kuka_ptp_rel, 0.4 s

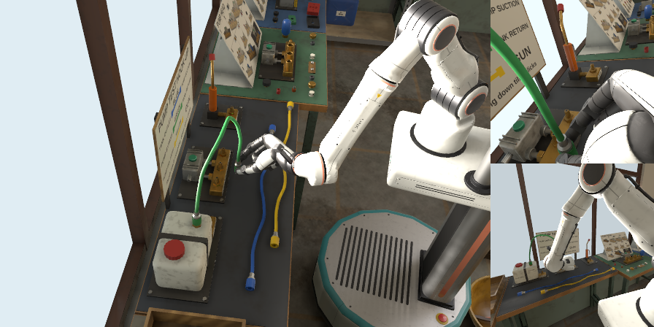R joints -47 36 115 114 -67 46, 615 271 107, 73 19 -66, 27 -96 2, 5, tips 21 49 176, 23 87 178, 9 64 90, -14 60 80, -31 59 72. Torso joints 573. Camera 352 1202 1115, 18 -67 -72, -95 -30 4

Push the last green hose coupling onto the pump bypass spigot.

PTP_REL {A1 -0.40, A2 -0.35, A3 1.18, A4 -1.81, A5 0.62, A6 2.71}
GRIP(0.0)
SET_thumb({thumb_x -1.0, thumb_y 0.6, thumb_z 0.4})
SET_middle({middle_x 0.0, middle_y -0.1, middle_z -1.1})
